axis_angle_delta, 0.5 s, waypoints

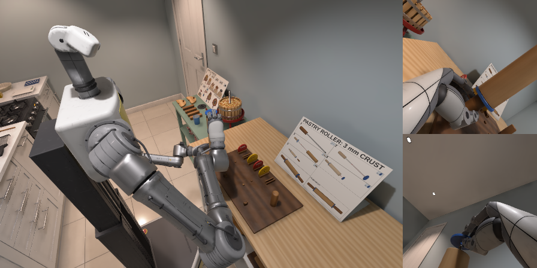R 488 14 1231, 41 91 -2, 5 0 100, 1, tips 17 41 134, 26 57 136, 7 59 136, -11 47 60. L 501 50 926, 31 -95 1, -95 -31 -2, 24, tips 15 -28 134, 26 -68 135, 7 -69 135, -10 -68 132. Base. Camera 165 -694 1752, 27 73 -63, 90 -42 -10

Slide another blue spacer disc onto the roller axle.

right position: 0.1 0.1 -0.7; rotation: 0.38 0.93 0.00 1.2; gripper: 0.1; thumb: -0.1 2.0 -0.7; index: -0.3 -1.1 -0.4; middle: -0.1 -0.8 -0.4; ring: 0.0 -0.1 0.0
left position: 0.0 0.0 -0.2; rotation: 0.82 0.49 0.28 0.4; gripper: 1.0; thumb: -0.4 -3.3 -1.2; index: -0.3 1.8 -0.7; middle: 0.0 1.1 -0.5; ring: -0.1 0.4 -0.2
base: 0.0 0.0 0.0
